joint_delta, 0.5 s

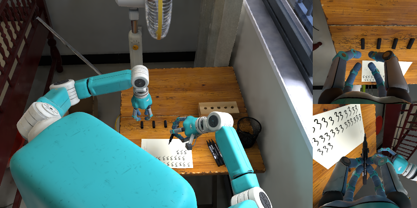R joints 54 14 -42 82 80 -70 -12, 449 82 793, -15 73 -66, 46 64 61, 11, tips 0 -12 122, 12 0 121, 0 12 121, -12 0 122. L joints 44 45 -38 101 63 -101 -135, 461 259 745, -1 -3 -100, 100 -6 -1, 27, tips 0 20 122, 20 0 122, 0 -21 122, -20 0 122. Torso joints 344. Base. Camera -204 -347 1773, 53 43 -73, 62 -78 0

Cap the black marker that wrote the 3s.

R507491539448545448803489t500521486i470497477m502471477r529497478 L517505475495491500504503t500502501i502500501m500499501r498500501 B500500500
